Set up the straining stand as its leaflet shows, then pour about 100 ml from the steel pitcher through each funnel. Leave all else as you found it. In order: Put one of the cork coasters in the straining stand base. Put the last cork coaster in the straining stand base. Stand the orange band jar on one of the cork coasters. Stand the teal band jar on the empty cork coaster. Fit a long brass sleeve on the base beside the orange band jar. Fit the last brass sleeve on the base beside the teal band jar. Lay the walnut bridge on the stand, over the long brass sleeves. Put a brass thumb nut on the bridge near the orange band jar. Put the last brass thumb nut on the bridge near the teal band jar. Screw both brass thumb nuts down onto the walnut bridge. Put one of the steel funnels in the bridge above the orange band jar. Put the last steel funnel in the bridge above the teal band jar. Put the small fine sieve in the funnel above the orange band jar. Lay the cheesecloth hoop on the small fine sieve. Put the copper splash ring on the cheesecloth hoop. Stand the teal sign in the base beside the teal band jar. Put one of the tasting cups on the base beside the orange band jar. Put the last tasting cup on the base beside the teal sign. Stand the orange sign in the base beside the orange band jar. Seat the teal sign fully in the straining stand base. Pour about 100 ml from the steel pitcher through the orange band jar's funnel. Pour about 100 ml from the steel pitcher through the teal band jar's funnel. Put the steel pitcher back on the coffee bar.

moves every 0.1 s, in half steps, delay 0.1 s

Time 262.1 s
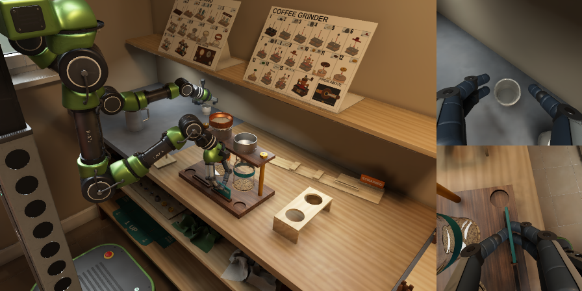C531 R500680483522590462423492437000t500493645i512508646m488509646e400661461 L479680659513564575599500483065t500541646i512459646m488460646e381641575

R497508502489500490500
R493510504488500489500
R492510505486500490500
R493510504490500492500
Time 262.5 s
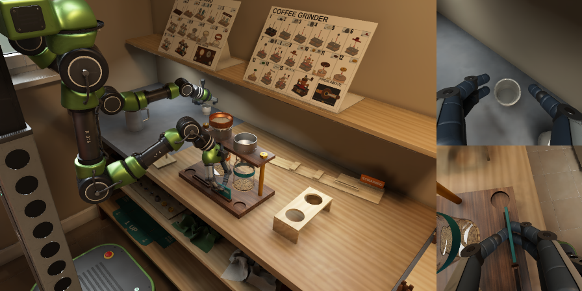C531 R499681483527586457422493437000t500493645i512508646m488509646e398661460 L479680659513564576599500483065t500541646i512459646m488460646e381641575

R494508502
R497508499
R499498498
hold
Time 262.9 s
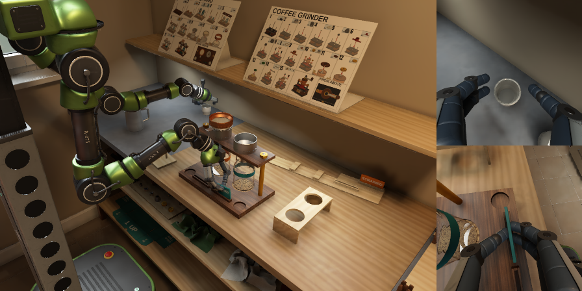C531 R499682484529584454422493438000t500493645i512508646m488509646e397661459 L479680659513564576599500483065t500541646i512459646m488460646e381641575

hold
hold
hold
hold
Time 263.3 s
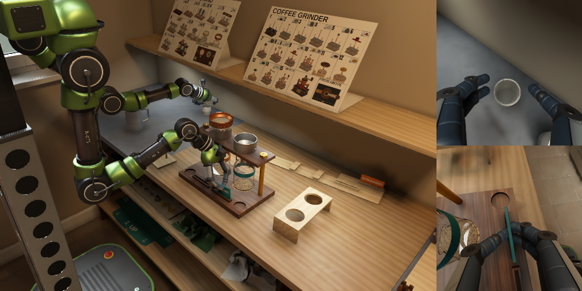C531 R499682484529584454422493438000t500493645i512508646m488509646e397661459 L479680659513564575599500483065t500541646i512459646m488460646e381641575

R497494499 L496506498
R497486499 L496516498
R493476497 L496530498
R490470492 L496538498
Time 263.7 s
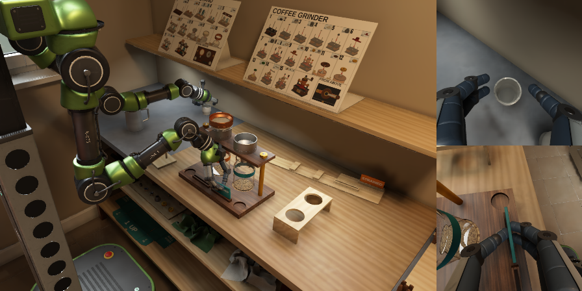C531 R499680484529584454422493438000t500493645i512508646m488509646e398661459 L479682659513564575599500483065t500541646i512459646m488460646e381641575

R486472490 L496538498
R485482488501500502500 L496530498
R487490492 L497516499
hold
